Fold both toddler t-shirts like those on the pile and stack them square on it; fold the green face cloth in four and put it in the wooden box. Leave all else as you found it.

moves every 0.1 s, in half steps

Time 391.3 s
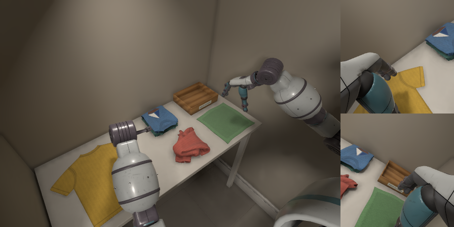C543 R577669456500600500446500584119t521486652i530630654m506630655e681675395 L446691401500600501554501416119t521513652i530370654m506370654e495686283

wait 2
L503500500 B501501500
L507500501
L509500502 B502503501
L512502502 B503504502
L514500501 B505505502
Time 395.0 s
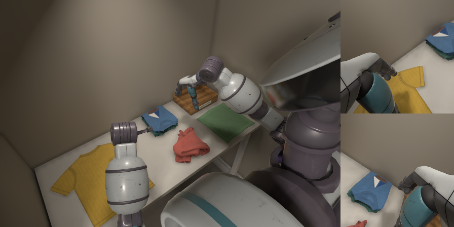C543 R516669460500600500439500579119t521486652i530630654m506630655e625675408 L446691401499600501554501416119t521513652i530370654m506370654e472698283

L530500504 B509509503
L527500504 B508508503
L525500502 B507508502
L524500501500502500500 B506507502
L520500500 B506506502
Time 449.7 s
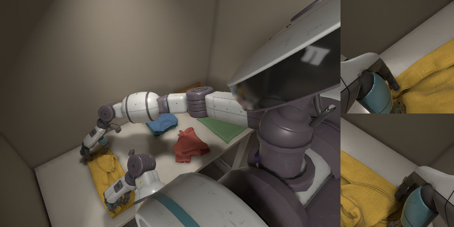C543 R401724417499600499416498446059t521518653i530598654m505598655e529641421 L442723353498600499584502554017t521468653i523415655m508445593e511707269

hold
L500504500i500499500
Lt501501500
Rm501500499
Rt500498499i500501500m501501499 Lt501503500i500498499
Rt501494499i500505500m500506499 L499502499t501507500i499494499
Rt501489499i500508500m500509500 Lt500512500i498489499
Rt501485500i500512500m500511501 L496502499t500516500i498485500
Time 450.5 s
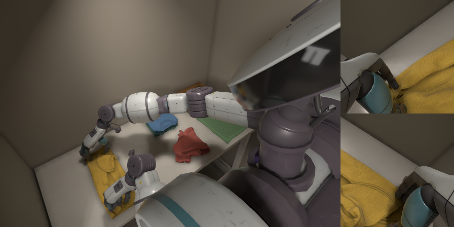C543 R401724416499600499416499446068t522514653i530602655m506603654e529641421 L442724352498600499584502554025t522473653i522410654m508445593e511707268

Rt500482500i500515500m500513501 Lt500518500i498483500
R497502500t500481499i500517499m500516500 L497502500t500520499i499488500
Rt500483498m500516499 L499502499t501520498i501492500
Rt500488498m500513498 L497502497t500518498i501495500
Rt500494499i500501500m499508499 Lt500512499
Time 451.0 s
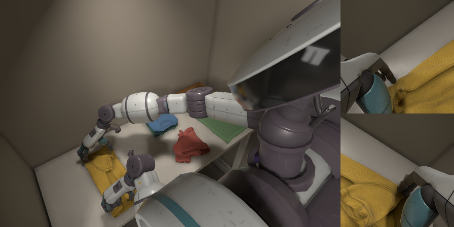C543 R400724416499600499416498446114t522489651i530622654m506624654e529641420 L441724352498600499584502554061t522500652i521392654m508445593e511707268

Rt500500501i500497501 L497500500t499506500
Rt500511502i500494501m500496501 L497500500t499497502i500504501
Rt500517503i500492501m500493501 L496500499t500487502i501509500m500500498
Rt500521503i500490501m500491501 Lt500495501i500499500m500501500
R499502499t500519502i500490501m500492501 L497502497t500494501
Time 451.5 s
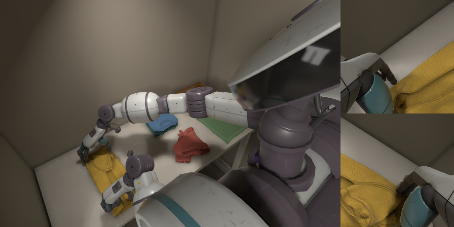C543 R400724417499600499416499446096t522501654i530614655m506621654e529641421 L440724352498600499584502554057t521498653i522396655m508446592e511707268

Rt500510500i500494500 L497502497t500499500i500502500m500500501
Rt500502499i500499500 Lt500495500i500498500
Rt500498499m500498500 L496502499t500494500
Ri500500499m500497500 Lt500494500
Rt500498500 L496500499
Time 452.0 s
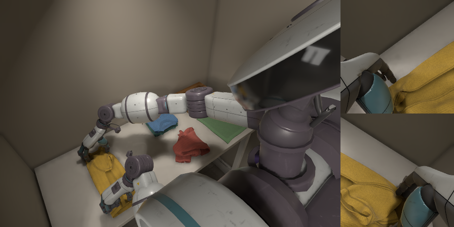C543 R400724416499600499416499446083t521509654i530609655m506616655e529641420 L440724351498600499584502554056t521495653i521391655m508446593e511707268

Lt500496500
Rm500498499
L500502500
Rt500498499m500499500
hold
Rm500499500
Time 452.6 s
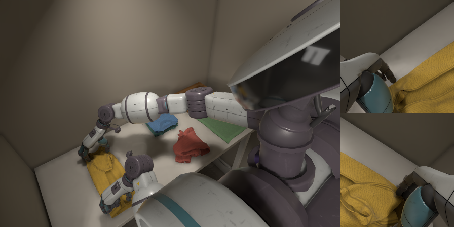C543 R400724416499600499416499446083t521507653i530608654m506614654e529641420 L440724351498600499584502554054t521492653i521390655m508446593e510707268

Rt500501500i500499500m500498500 Lt500499500
R500492500t500501500 L500492500t500498500i500502500
R500474500500504500500t500500501i500500501m500498500 L500474500499502501500
R501458501500506500500t500499500i500501500m500498500 L499458501500506500500i500501500e496500510
R503454503500508500500i500502500m500498500 L500456500500512500500t500501500e499498507
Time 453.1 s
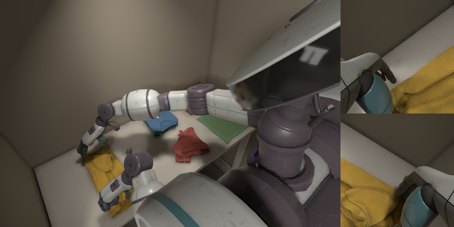C543 R400718417499600499414499448083t521507653i530608655m506611654e530639423 L439718351498600499586502552052t522491653i521392655m508446593e510707269

R507462501500510500500 L501464499500518500500
R508470503499516501500e526476528 L500470500499528501500
R510472504499522501500e528476528 L497472500500534500500
R511472508500524500500e528476528 L497474500499538499500
R514474508500522500500e530480527 L499474499500538500500
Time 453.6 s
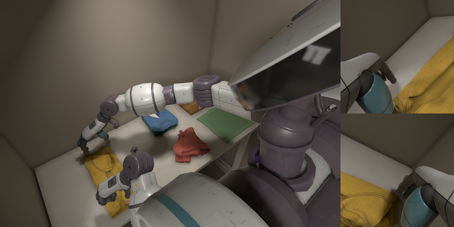C543 R403710418498600500407498463083t521506653i530610655m506610654e537633429 L439710351497600499596503527053t522492653i521392655m508446593e505707263

R518476510500522500500 L499476499500538500500
R520476511499522501500 L496476499501538499500
R523476514500522500500 L494478500501538499500
R526480514499522499500 L494480500501538499500
R527482515499522499500 L493482499500536500500
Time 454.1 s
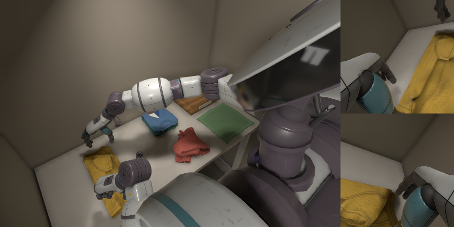C543 R408705421498600500402498482083t521506653i530610655m506610654e545628436 L438705351497600500600503494053t522492653i521392655m508446593e496706253

R530482515500522500500 L492484497500536500500
R533484518500522500500 L492486500501538499500e455486455
R534486520500524500500 L492486500501538499500
R535490521500524500500e540490517 L490488499501538499500
R538496521500522500500 L490494499501538499500
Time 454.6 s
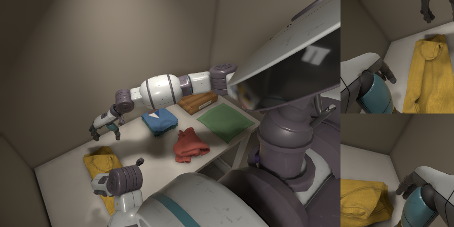C543 R417701426498600500400498502083t521506653i530610655m506610654e555626440 L436701351498600501592503462053t522492653i521392655m508446593e485703243

R541496524500522500500 L490496499501538499500
R535496521500518500500 L490496499500530500500
R520498511 L496498499500516500500
hold
hold
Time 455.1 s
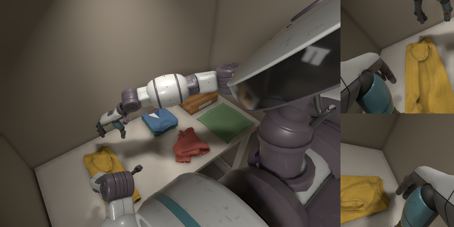C543 R422701429497600500401497512083t521506653i530610655m506610654e562626442 L435701351498600501585503447053t522492653i521392655m508446593e479700236

hold
hold
L500500500e518506507
Le543514520
Le561520529
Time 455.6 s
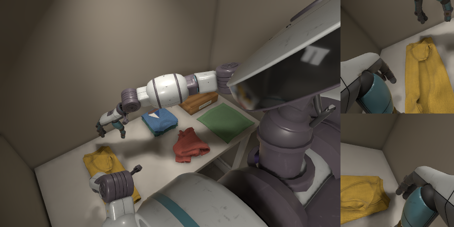C543 R422701429498600500401498512083t521506653i530610655m506610654e562626442 L435701351498600501585502447053t522492653i521392655m508446593e482701237

Le567520532
Le565516534
R500498500500502500500 Le545510525
L500500500500500500500
hold
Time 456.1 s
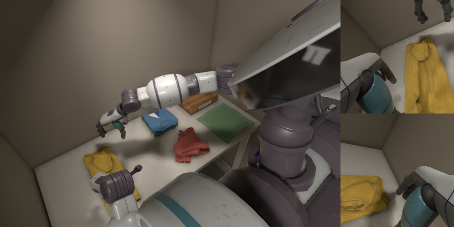C543 R423701429498600500401498513083t521506653i530610655m506610654e562626442 L435701351498600501585502447053t522492653i521392655m508446593e495704244

hold
hold
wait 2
Rt500498501i499503501m500493499
Rt500492501i496509501m500473489
Rt500486500i494514500m502450463
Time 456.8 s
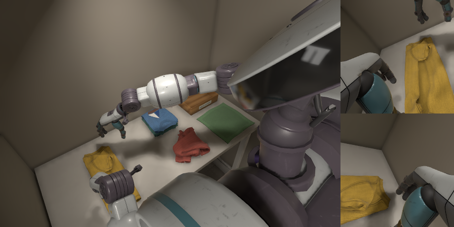C543 R422701429498600500401498513084t521505654i529612655m506606654e562626442 L435701351498600501585502447053t522492653i521392655m508446593e495704244

Rt500485498i493512498m502457450
Rt500488498i495510497m503475453
hold
hold
Rm500499497
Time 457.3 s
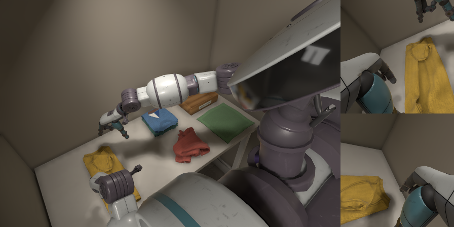C543 R422701429498600500401498513084t521486652i521626654m508555594e562626442 L435701351498600501585502447053t522492653i521392655m508446593e495704244

Rt500505501i500499500 L499500501t500498500i500501500
R499502501496506501500t500509501i500495501 L492500509501504499500t500495500i500505500
R496502504490514504500t500511501i500492501 L483500517501508499500t500491500i500508500
R493504504489520506500t500511500i500493499 L475502523503510497500t500489500i500510500
R493502504489522509500t500510500i500495498 L473502527503510497500t499489500i500511500
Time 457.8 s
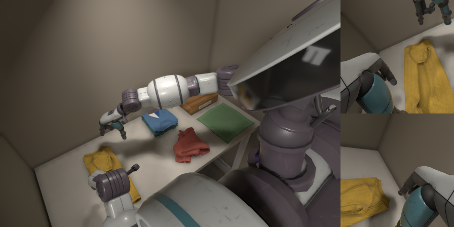C543 R422701429496600496402497519068t521497653i522615657m508554593e563628441 L433701353499600502583502444043t522486653i521398655m508446593e491704245

R493502501489522509500t500511500 L472502528503510497500t500490500i501511500
R496506501487522507500t500511500i500496499 L473500530504510499500t500491500i501511500
R494504503487522507500t500511500i499493500e507520493 L473502530504510499500t500493500i500505500
R494508503489522509500t500511500i499490500 L472504531503510497500t500498500i500504500
R493506501489522509500t500511500i500489500 L470504533503510497500t500498500
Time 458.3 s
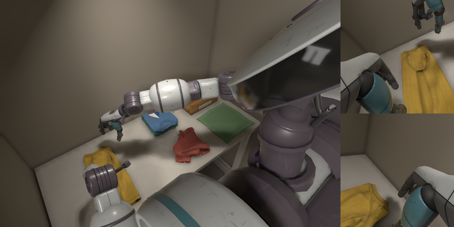C543 R420702430487598487409493540045t521515653i521605655m508554593e565634440 L425701361501600505577502436023t521472653i522412655m508446593e483704250

R494510500487520507500t500509500i500489500 L470504533503510497500i500504500m500500499
R493510501489520509500t500509500i501490500 L469504534504510499500t500501500i500501500m500499500
R493508501489522509500t500508500i501489500 L468504536504510499500t500499500i500501500m500500501
R493510499489522509500t500499500i500498500 L469506537503510497500m500500501
R493510499490522507500t501506499i501491499m500500498 L469504537503512497500
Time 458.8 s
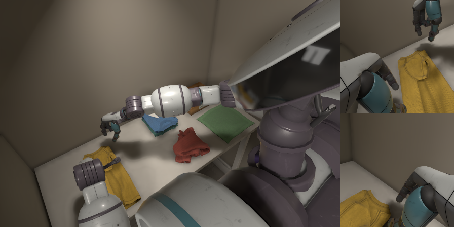C543 R417704430477595479418493557025t521527653i522590655m508554593e567642436 L418703370504600506571502430021t521471653i522414655m508446593e475703256

R493512499489522506500t500499500i500498500m501500500e503526486 L469506537504510496500
R493512499487522507500t500503500i500496500m500500501e503526486 L468506538506510497500
R492510500489522509500t500503500i500497500m500500501 L468508538504510499500
R493512499489520509500t501513498i502488498m500500497 L466506540504510499500
R493512499489520509500t500501500i500500501m499500500 L468508541503510497500
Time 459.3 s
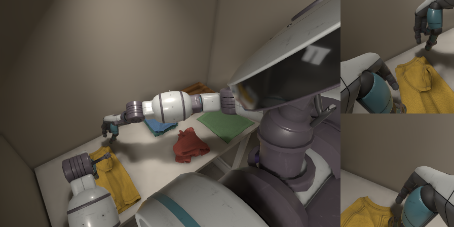C543 R415706429467591475431495572016t522532653i523583654m509554592e568649432 L410704380507599509564502423020t521471653i522414655m508446593e467700263

R493512499487522507500i500503501m500500501 L466506543503510497500
R493514499489520506500i499506501 L466508543503510497500
R493514499492518506500 L469510543504508499500
R492514497496512504500 L468512544
R491516494 L466516545
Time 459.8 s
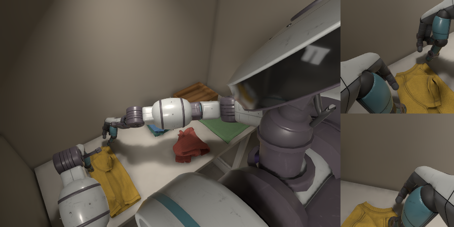C543 R413710429458587473443498582020t521530653i523586655m509554593e567657427 L402707391510599510558502419020t521471653i522414655m508446593e460697271

R490516496 L465520550
R490522496 L463524551
R489524494 L463528551
R487522496e486504494 L461528551
R487522493 L461532554
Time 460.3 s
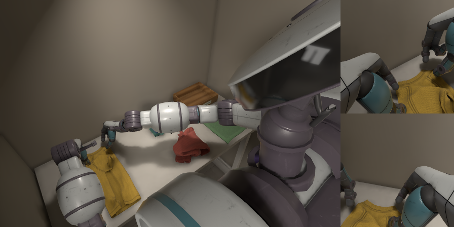C543 R410714427458587473443498582020t521530653i523586655m509554593e564659425 L392713404510599510558502419020t521471653i522414655m508446593e455694283

R487522496 L464532554
R493518496 L473522538
hold
L499500501
hold
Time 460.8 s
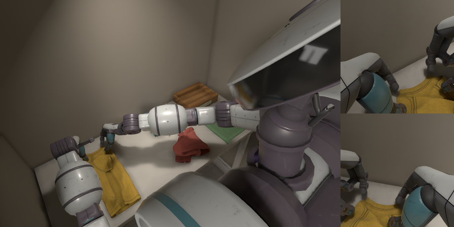C543 R408718427458587473443498582020t521530653i523586655m509554593e562660423 L387717412510599510558502419020t521471653i522414655m508446593e452692290

hold
hold
R500512500 L503514500
R501522499 L506524497
R500528497 L507528496
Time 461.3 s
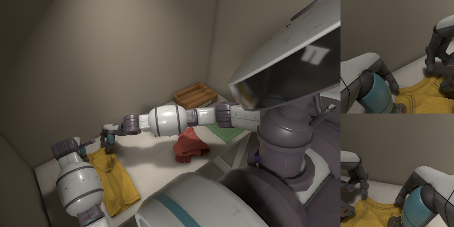C543 R408720427458587473443498582020t521530653i523586655m509554593e562661422 L388720412510599510558503419020t521471653i522414655m508446593e453692289

R499522499 L506522497
R499518499 L504518499
R501518499 L501518499
R501514501 L500512500
R501508501 L500508500
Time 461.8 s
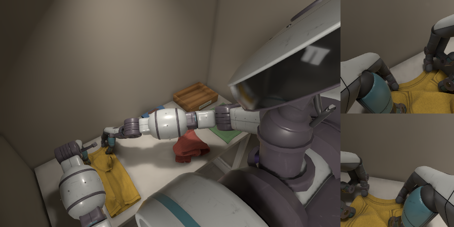C543 R408724426458587473443498582020t522530653i523586655m509554593e562663421 L388723411510599510558503419020t522471653i522414655m508446593e455693288

R500508500 L500508500
hold
Rt498499501
hold
hold
R501508499t498502500i500496500 L501506499t500497500i501503500
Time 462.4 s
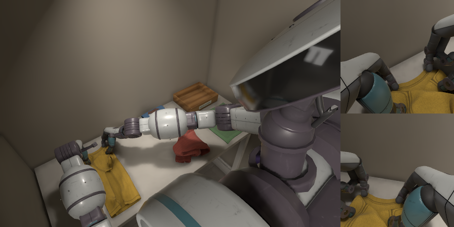C543 R409724426458587473443498582019t523531654i523586655m509554593e562663421 L388724411510599510558502419020t522470653i522414655m508446593e454693288

R501508496t499505500i501495500 L501506496t500496500i501505500
R503506494t499505500 L503506494
R501506496t498504500i500495500 L503506494t500497500i500505500
R501506496t498504500i500495500 L501506496t500497500i500505500
R501506496t498504500i500495500 L501506496i500505500
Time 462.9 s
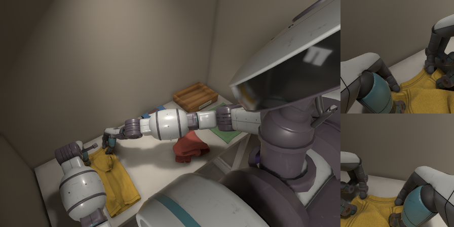C543 R410724425458587473443498582008t523538653i523578655m509554593e563664421 L389724410510599510558503419010t522464653i523421655m508446593e455694287

R501506496t499504500i501495500e504498501 L504506496t499498501i500505500
R501506496t499504500i501495500 L504506496t499498501i500505500
R501504496t498504500i500495500 L503504494t500498501i501505500
R503506494t498504500i500495500 L503506494t500497500i501506500
R504504496t498504500i500495500 L504506493t500496500i501506500
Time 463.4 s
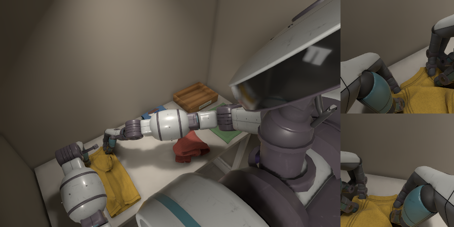C543 R410724423458587473443498582000t523544653i524571655m509554593e564663421 L390724409510599510558503419001t522458653i524428655m508446593e456694286

R504504496t498504500i500494500 Lt499497500i500506500
Rt498504500i501494500 L501506496t499497501i500506500
Rt498504500i501494499 Lt499497500i501507499
Rt498505500i501493498 Lt499496500i501507498
R499506499i500497499 L500506500t499495500
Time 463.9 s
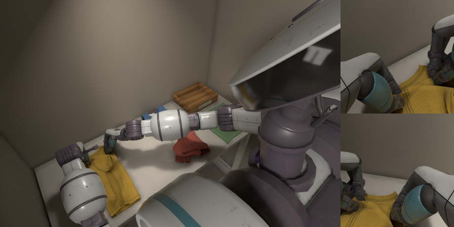C543 R411724423458587473443498582000t523547654i524568656m509554593e564664421 L391724408510599511558503419000t522455654i525433656m508446593e456694285

Rt499511496i502488496m500500498 Lt500496498i501506498m500500499
Rt500520492i504478492m500499496 Lt501486495i503516495m500500497
R500506500t501527489i505470488 Lt502478491i504525490m500501496
Ri505471488m500500496 Lt502474490i505528488m500500496
Rm500500496 Lt502474490m500500496
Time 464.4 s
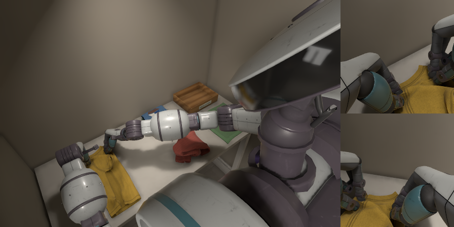C543 R411724423458587473443498582000t524547654i526566655m509554588e565664421 L391724408510599510558503419000t522454653i527435655m508446589e456694285

R500500497t501528489i504472488m500500496 L501500499m500500496
R503490494501500501500m500500496 L503490494501500501500m500500496
R504478493504500504500m500500496 L504478493504500504500m500500496
R506470491507500504500m500500496 L506470491506500503500m500500496
R507468490506500503500m500500496 L506468491506500503500m500500496
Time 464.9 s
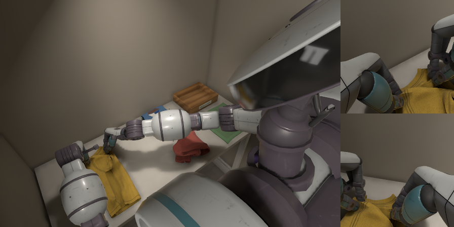C543 R412719422456586476443494582000t523547654i525566655m509554582e566664421 L391719407508599513558506419000t521454653i525435655m509446582e457695283

R507472490506500503500m500501497 L506470491506502503500m500500496
R506472491504500504500 L506474491504502504500m500499497
R504474493504500504500m500502499e510494507 L506472491504500504500
R504476493503500503500m500501499 L506478494m500499499
L504488496503500500500
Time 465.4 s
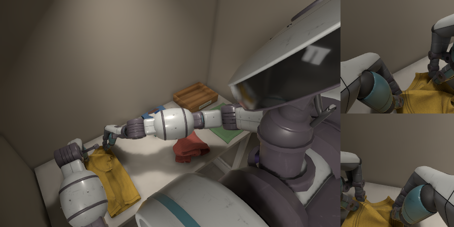C543 R413712420453586479444489582000t523547654i525566655m509556579e569664422 L393712405505598517558511419000t521454653i525435655m509445579e458696280

L501498499
hold
hold
R500500500
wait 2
R508480489504500501500 L508480489503500503500
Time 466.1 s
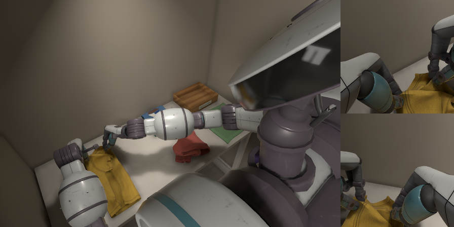C543 R413712420453586479444489582000t523547654i525566655m509556579e569664422 L393712405505598517558511419000t521454653i525435655m509444579e458696279

R520460477507500504500 L517460477506500506500
R527448467510500507500 L525450469510500507500
R530454465510500507500 L527454465510500507500
R527460462509500506500e525506500 L528462463509500506500
R527466462509500506500e525506500 L525466463509500506500
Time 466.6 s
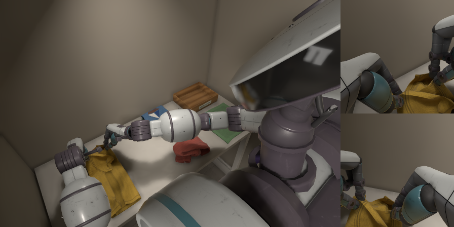C543 R419702413449585486445481581000t523547654i525566655m509556579e576665422 L398701398500597524557520420000t521454653i525435655m509444579e461698271

R528472460510500507500e528510494 L530474462509500506500e534514457
R532476456511500508500e531518489 L531476457511500508500
R534476452511498508500 L534476455513500507500
R535480450511498508500 L535480450511500508500
R534484449513500510500 L535484450511500508500
